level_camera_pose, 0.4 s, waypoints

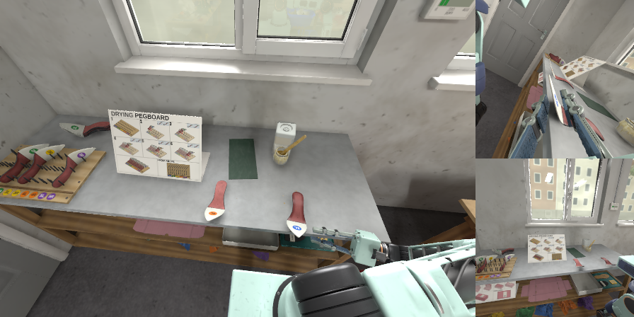R 290 713 253, -96 7 29, 14 -76 63, 26. Base. Head 6 49. Camera 763, 0 75 66, 100 0 0
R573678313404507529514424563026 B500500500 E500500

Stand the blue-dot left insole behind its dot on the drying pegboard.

R562681317404507529514424563025 E499500
